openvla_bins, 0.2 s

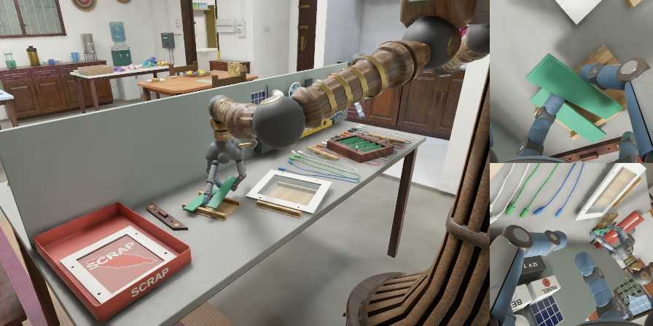R 374 -216 1433, -51 85 -15, -55 -45 -70, 21, tips 0 -21 179, 146 0 158, 0 20 178, -146 0 158. L -66 79 1172, 4 91 42, 88 16 -44, 35, tips 0 28 179, 126 0 172, 0 -27 179, -130 0 170. Base. Camera 1397, -3 -92 -39

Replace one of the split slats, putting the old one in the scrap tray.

128 128 128 128 128 128 29 128 128 128 128 128 128 128 128 128 128 128 128 128 116 124 128 128 128 27 128 128 128 128 128 128 128 128 128 128 128 128 128 128 128
